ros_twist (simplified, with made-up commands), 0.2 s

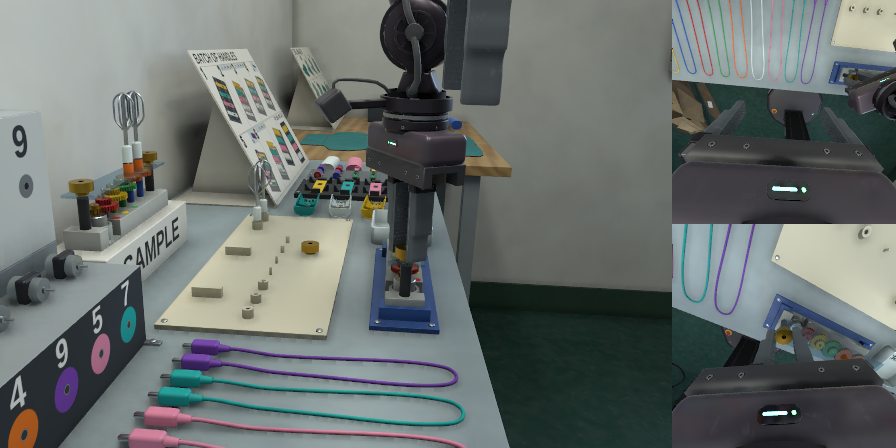R 389 -59 885, 0 0 -100, 51 -86 0, 24. L 366 131 1063, 0 0 -100, 0 -100 0, 110. Base. Camera 416 529 1082, 8 -95 -29, -100 -9 2

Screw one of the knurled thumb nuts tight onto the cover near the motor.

right_twist: {linear: {x: 0.000, y: 0.000, z: 0.000}, angular: {x: 0.00, y: 0.00, z: -0.11}}
right_gripper: {position: 0.039}
left_twist: {linear: {x: 0.000, y: 0.000, z: 0.000}, angular: {x: 0.00, y: 0.00, z: 0.00}}
left_gripper: {position: 0.110}
cmd_vel: {linear: {x: 0.000, y: 0.000}, angular: {z: 0.00}}
